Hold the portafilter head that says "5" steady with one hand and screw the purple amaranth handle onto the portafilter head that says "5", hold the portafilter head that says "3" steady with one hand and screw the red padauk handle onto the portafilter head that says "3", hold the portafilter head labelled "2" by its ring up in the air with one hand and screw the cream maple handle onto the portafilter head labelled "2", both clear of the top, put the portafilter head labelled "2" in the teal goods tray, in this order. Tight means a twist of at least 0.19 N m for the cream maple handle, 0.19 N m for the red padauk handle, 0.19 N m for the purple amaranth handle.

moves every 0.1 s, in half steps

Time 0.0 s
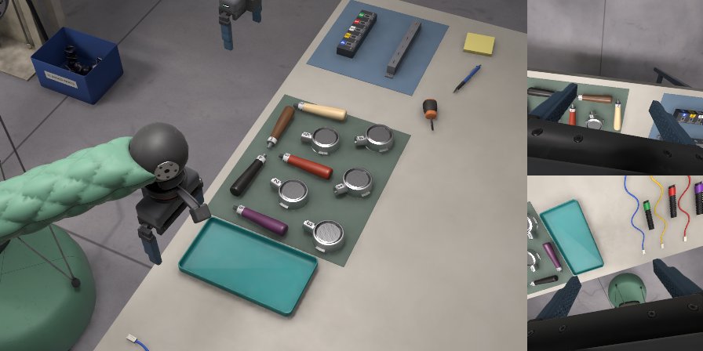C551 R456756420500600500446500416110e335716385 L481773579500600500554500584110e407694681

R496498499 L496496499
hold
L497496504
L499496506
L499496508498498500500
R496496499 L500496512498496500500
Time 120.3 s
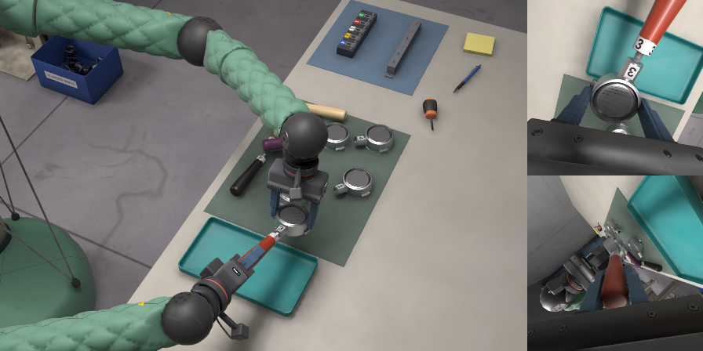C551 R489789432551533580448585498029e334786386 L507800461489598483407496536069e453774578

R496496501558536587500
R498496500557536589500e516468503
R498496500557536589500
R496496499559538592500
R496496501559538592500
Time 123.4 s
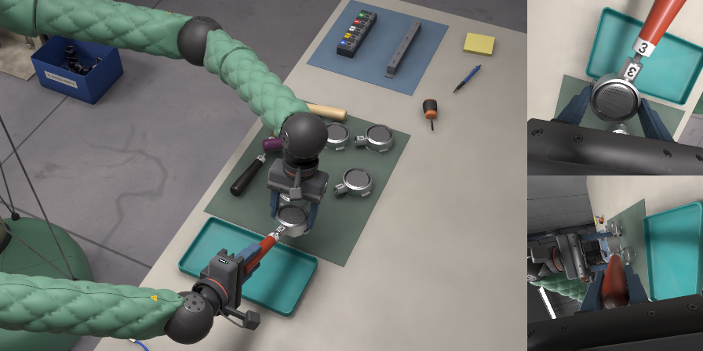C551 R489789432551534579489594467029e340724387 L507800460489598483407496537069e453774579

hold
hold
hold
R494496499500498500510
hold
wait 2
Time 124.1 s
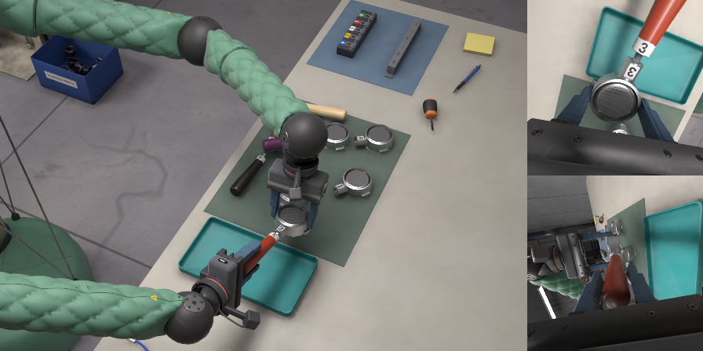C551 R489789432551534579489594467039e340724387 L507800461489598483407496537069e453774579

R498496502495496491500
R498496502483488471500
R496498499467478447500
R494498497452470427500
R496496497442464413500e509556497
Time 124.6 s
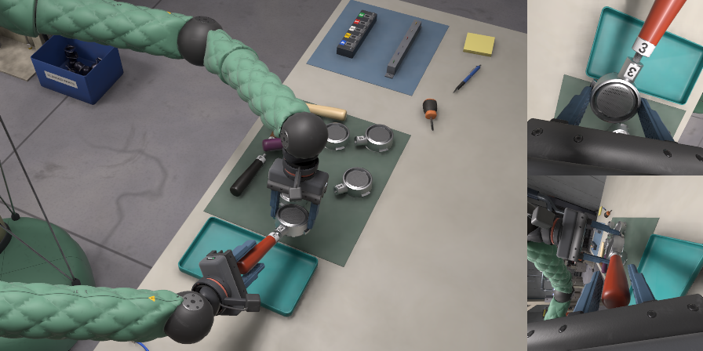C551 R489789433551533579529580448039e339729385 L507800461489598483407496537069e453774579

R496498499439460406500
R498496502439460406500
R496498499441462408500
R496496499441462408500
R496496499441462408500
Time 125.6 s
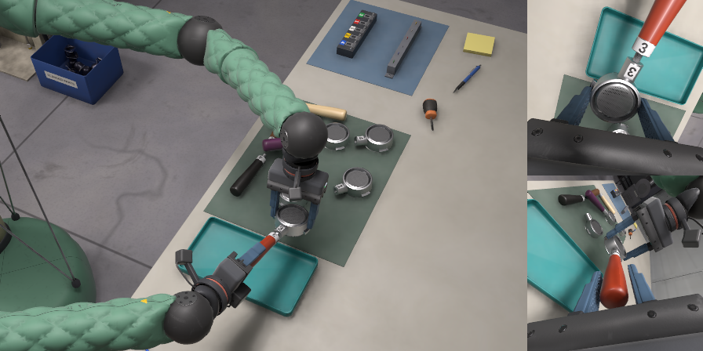C551 R489789432551533579544411509039e334756380 L507800461489598483407496537069e453774579

R498496502441462408500e517554517
R498496502441462406500
R496496499441462408500
R496496499441462410500
R496496501439460406500
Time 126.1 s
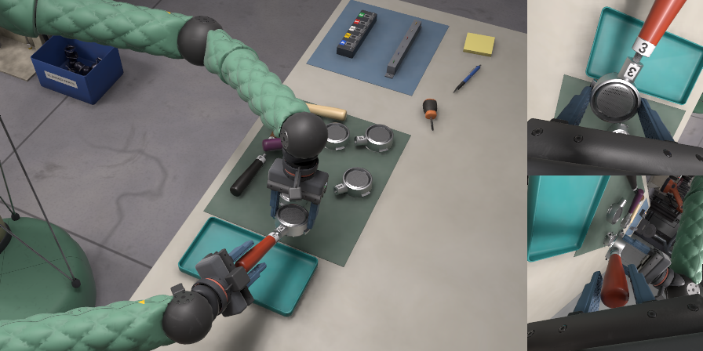C551 R489788432551534579446441560039e333768380 L507800461489598483407496537069e453774579

R498498502439460406500e520550526
R498498500439460406500
R498494500441460406500
R496498501443462411500
R496496501443464411500
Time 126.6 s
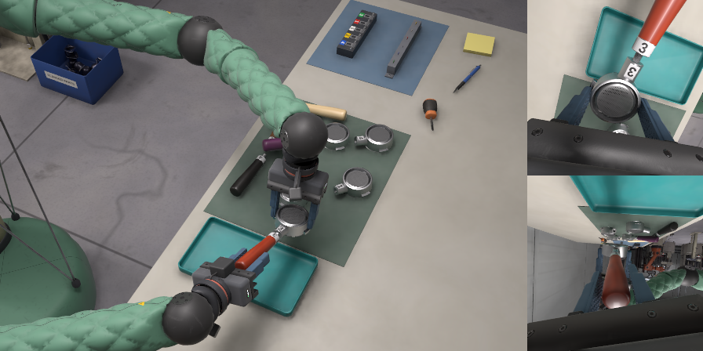C551 R489789432551533580414529542039e334780384 L507800461489598483407496537069e453774579

R498494502443464411500e521536528
R498496502443462411500
R496496499442462413500
R496498499444464415500
R498494500452468425500e522522526
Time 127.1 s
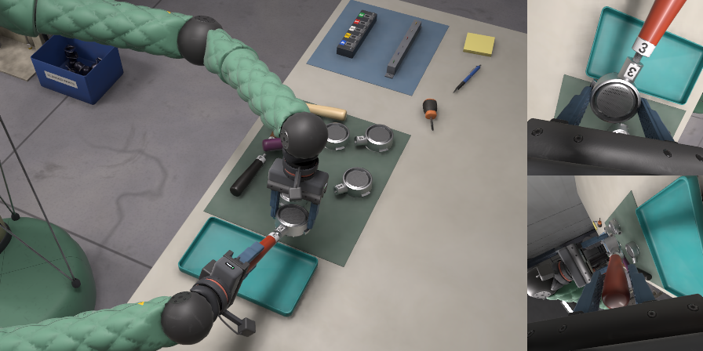C551 R489789432551533580474594477039e335789388 L507800461489598483407496537069e453774579

R498496502462474439479
R496494499476486463500
R496496499
hold
R496498499502500502500
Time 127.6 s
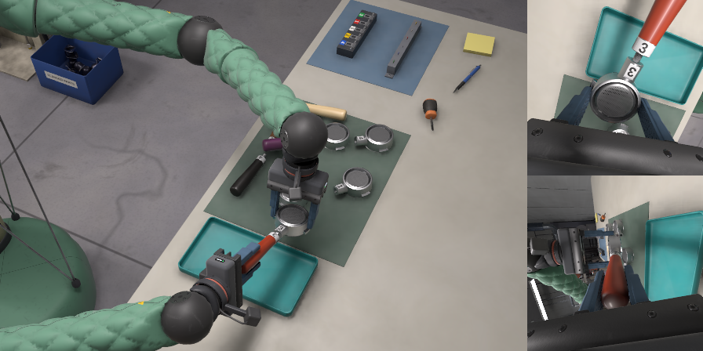C551 R489789432551533579498593462029e335791389 L507800461489598483407496537069e453774579

R498496500514508523500
R498496502531520546500
R496496501543528566500
R496496499553534582500
R496494499556536587500e514470500
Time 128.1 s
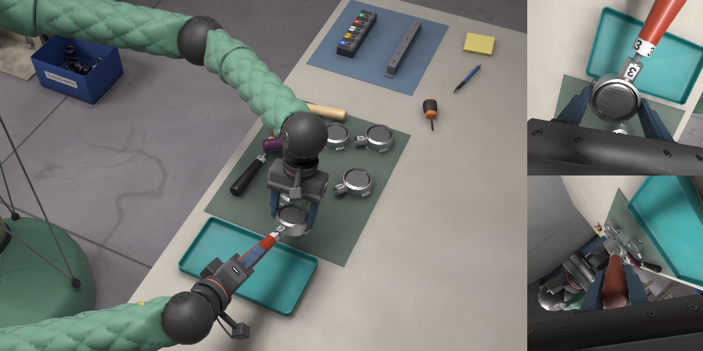C551 R489789432551533579449586497029e334787387 L507800461489598483407496537069e453774579

R496496501558536587500
R496496501556536587500
R498496502557536589500e516466503
R498496500559536590500
R496494501559538590500
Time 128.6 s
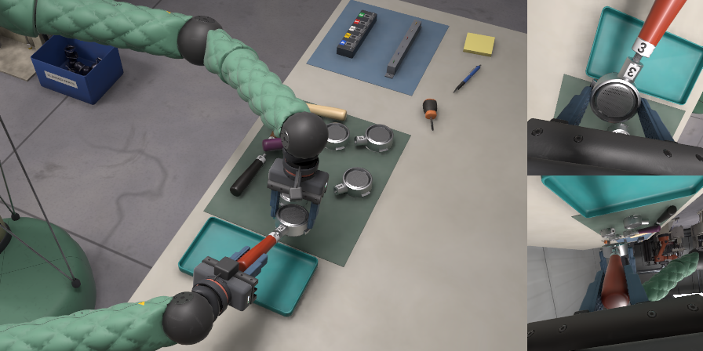C551 R489789432551533579417496555029e333777383 L507800461489598483407496536069e453774579

R496496501559538592500
R496496501559536592500
R498496502561536592500e523466510
R498496502561538594500
R498494502561538594500
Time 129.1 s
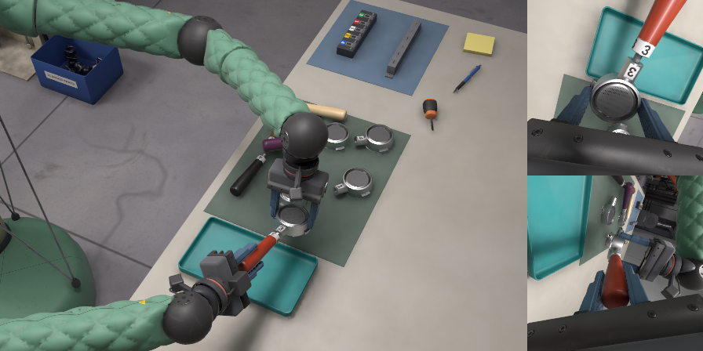C551 R489789432552533579482414548029e333766380 L507800461489598483407496536069e453774579

R496496501559536592500
R496496501561538592500e526462513
R498496502561538592500
R498494502561536592500
R498494502561536592500
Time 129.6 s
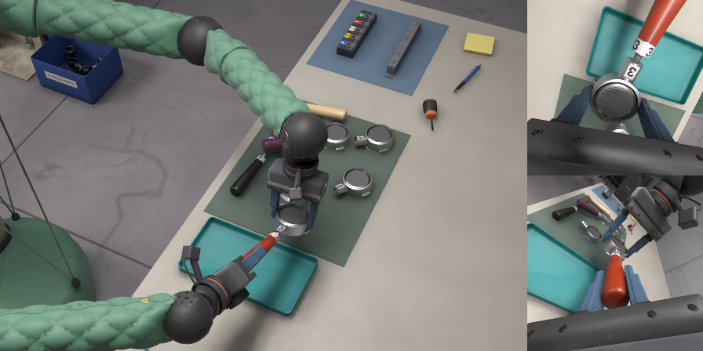C551 R489789433551533579568428486029e334753380 L507800461489598483407496536069e453774579

R498496502561538594500
R498496502559538592500
R496496501559538592500e528466523
R496496501559538590500
R498496502561538590500
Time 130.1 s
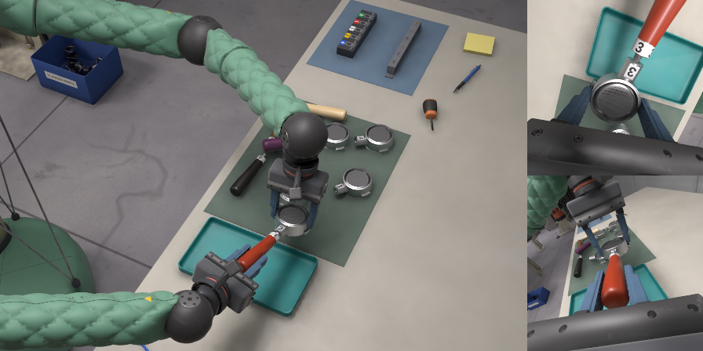C551 R489789433551533579577523440029e336739381 L507800461489598483407496537069e453773579

R498496502561536590500
R498496500561538592500
R496496501559538592500e537470533
R496496501555534583500
R498494502545528569500
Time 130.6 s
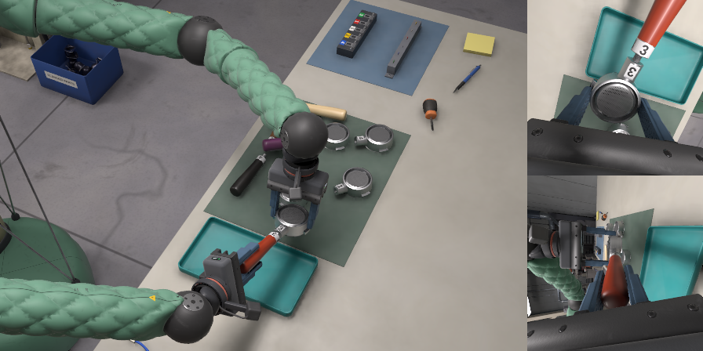C551 R489789433551533579504591459029e339727386 L507800461489598483407496537069e453774579

R498496502531516544500
R496496499513506519500
hold
hold
R496496501500498498510
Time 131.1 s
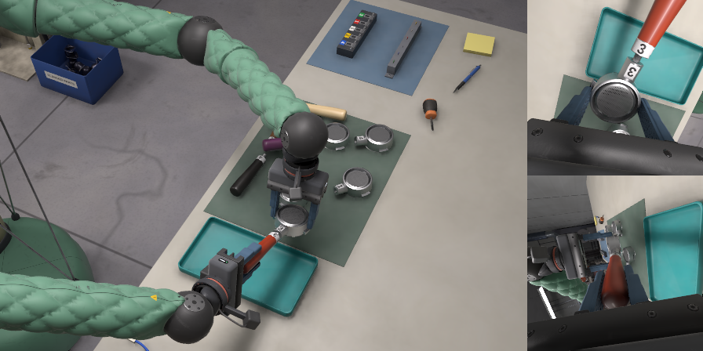C551 R489789433551534579489594467029e340724387 L507800460489598483407496537069e453774579

hold
hold
hold
hold
R496498499490494486500
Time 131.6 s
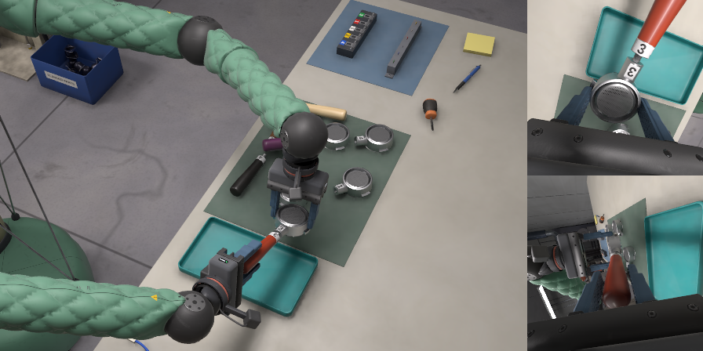C551 R489789433551533579492594466039e340725387 L507800461489598483407496537069e453774579

R496498499476484461500
R496496499460474438500
R496496499447466420500e509556497
R496496499443462411500
R496498499441462408500
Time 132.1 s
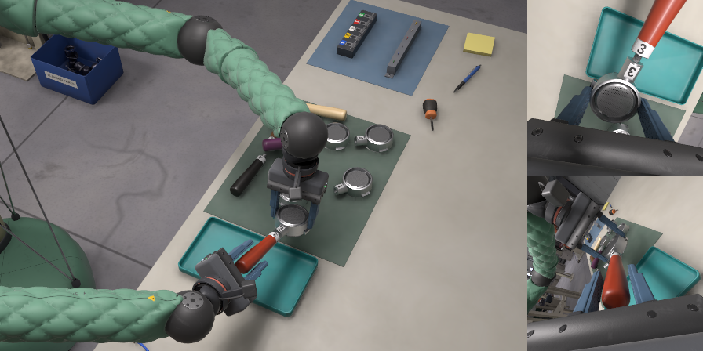C551 R489789433551533580560552440039e338733384 L507800461489598483407496537069e453773579

R496498499441462408500
R498496500439460406500e510564504
R498496502439460406500 Le496506475
R496496501439462406500e513560506
R496498499441462408500
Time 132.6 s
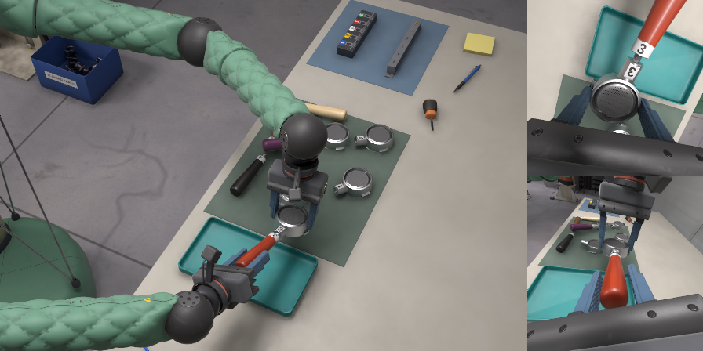C551 R489789433551534579582453468039e335746380 L507800461489598483407496537069e453775579

R498492500441462408500
R496498499439460406500
R496496501439460406500
R498496502440460404500
R498496502441462408500e517558519
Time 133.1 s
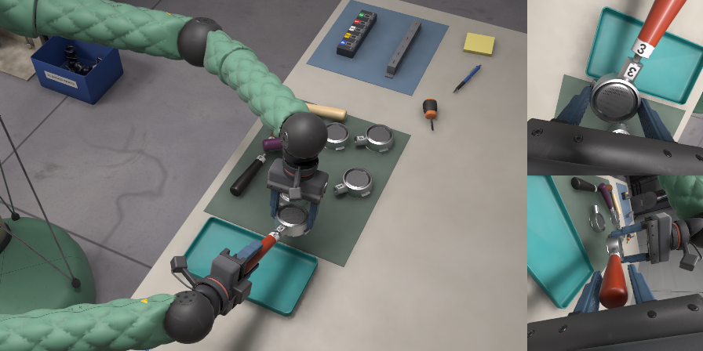C551 R489789433551534579520406527039e334760380 L507800461489598483407496537069e453774578

R498496500441462408500
R496494501441462406500
R496500501441462408500e519552522
R498496500441462408500
R498494500439460406500
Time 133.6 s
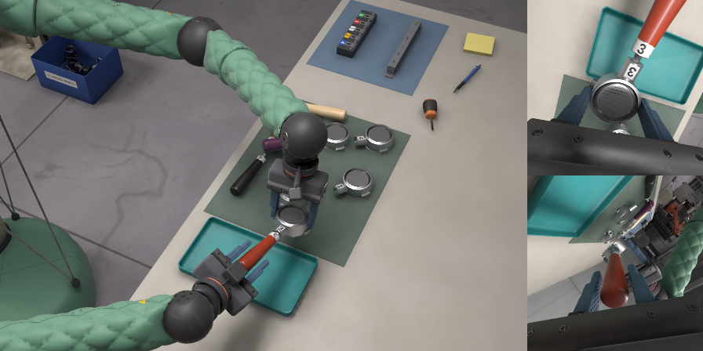C551 R489789433551533579428466560039e333772382 L507800461489598483407496537069e453774579

R496498501439460406500
R496496501441462408500e520542526
R498496502444464411500
R498494500444464413500
R498498500442462413500
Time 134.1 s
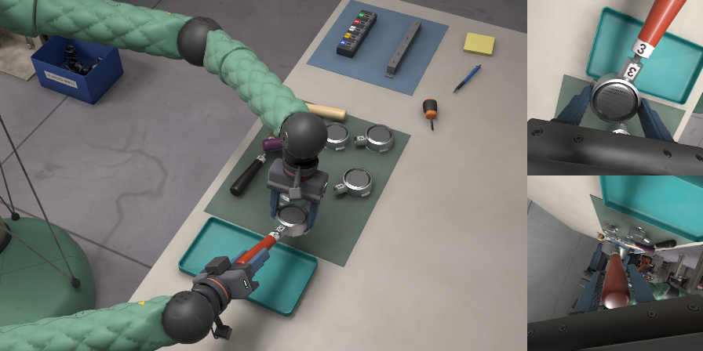C551 R489789433551533579425562522039e334783385 L507800461489598483407496537069e453774579

R496496499443462411500
R496498501443462411500e521530528
R498496502445466417500
R498494502454470429500
R496496501467478447479
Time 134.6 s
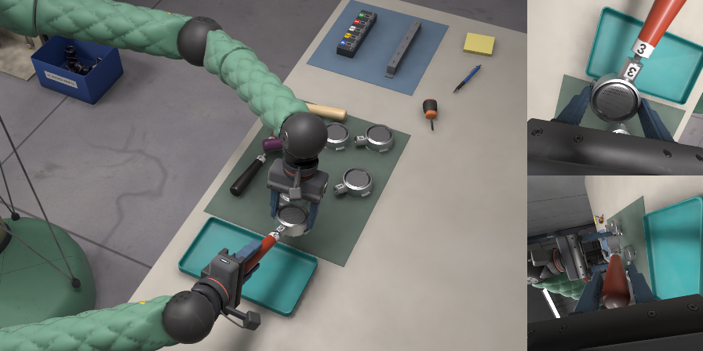C551 R489789433551533580491594467039e335790389 L507800461489598483407496537069e453774579

R496496499482490475500
R496496499495498493500
hold
R498496500507504509500
R498496500521514532500
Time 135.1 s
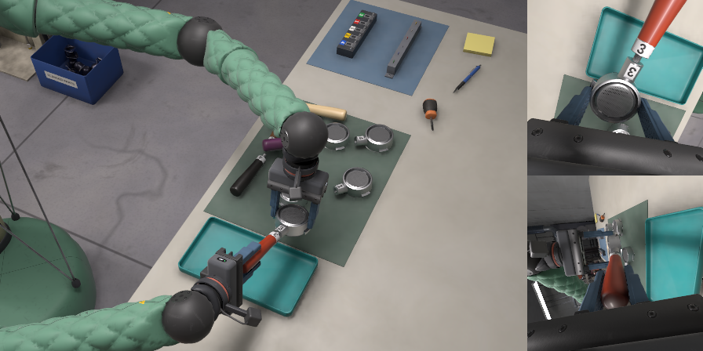C551 R489789433551533580491594466029e335791389 L507800461489598483407496537069e453774579

R496496499535524555500
R496496499548530571500
R496496499555536583500e514472498
R498494500556536587500
R496494501557538589500
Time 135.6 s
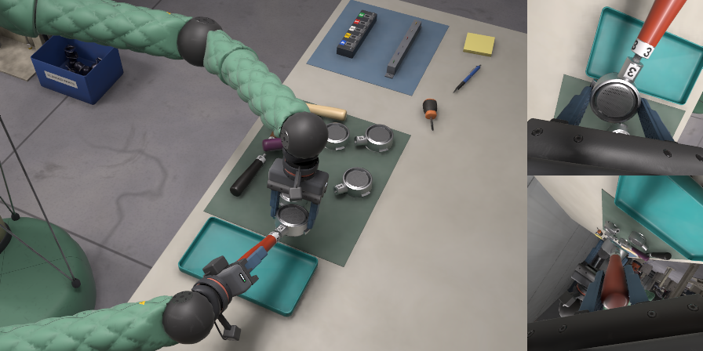C551 R489789433551533579426564521029e334784386 L507800461489598483407496537069e453774579

R496496501558536587500
R496496499559536590500
R498494500559536592500e517464505
R498496502561538594500
R496496501559538592500
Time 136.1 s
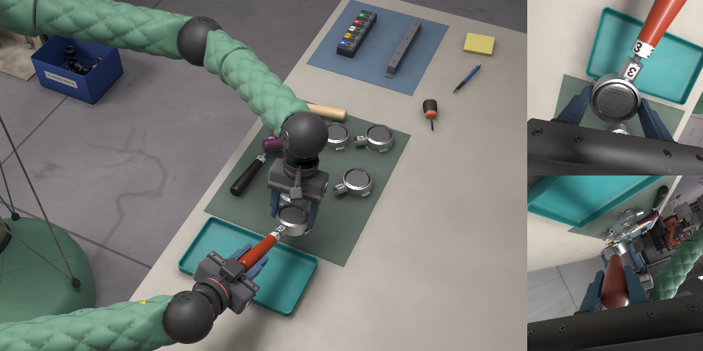C551 R489789433551533579427468561029e333775382 L507800461489598483407496536069e453774579

R496496501561538592500
R496494499561538592500e521466508
R496494499561538594500
R498494502559536590500
R498496502561538592500e526464513
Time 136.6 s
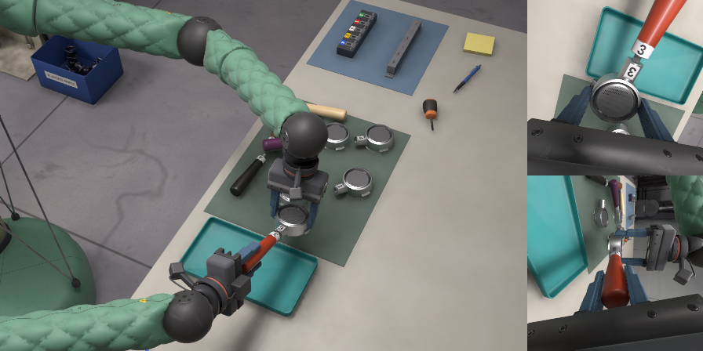C551 R489789433552533579509406533029e333763380 L507800461489598483407496536069e453774579

R496496501561536592500
R496494501561536592500
R496494501563538594500
R496494501561536592500
R498496502561538592500e531466522
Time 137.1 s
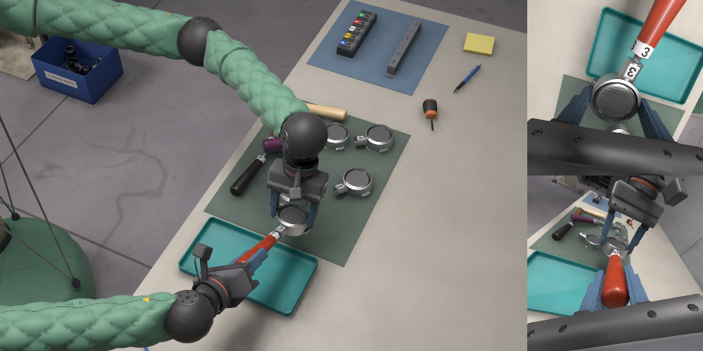C551 R489789433551534579581451468029e334750380 L507800461489598483407496537069e453774578

R498496502559536590500
R498496502559538590500
R496498501559538590500
R496494499561538592500
R498494500561538592500e535472531
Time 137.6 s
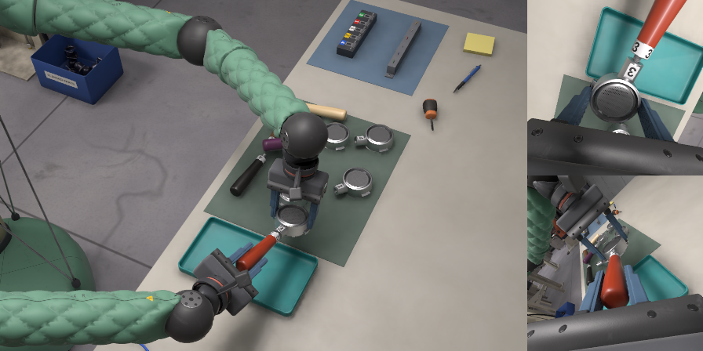C551 R489789433551534579561551439029e337737382 L507800460489598483407496537069e453774579

R498494502561538592500
R496496501559536590500
R496494501552530576500
R496496501541524558500e534494528
R496496501523512532500
